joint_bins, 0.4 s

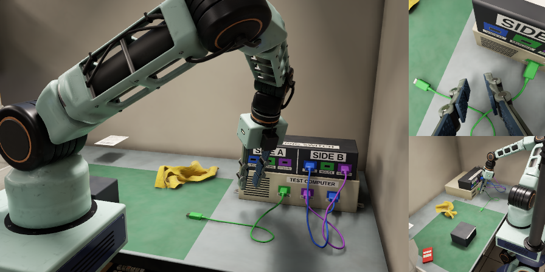R joints -82 -57 -106 111 -47 50 -45, 424 -267 917, 27 21 -94, 63 -78 1, 28. Torso joints 348. Base. Camera -460 -438 1282, 91 30 -27, 31 -95 -1

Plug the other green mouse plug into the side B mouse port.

126 113 143 134 124 159 63 52 128 128 128 128
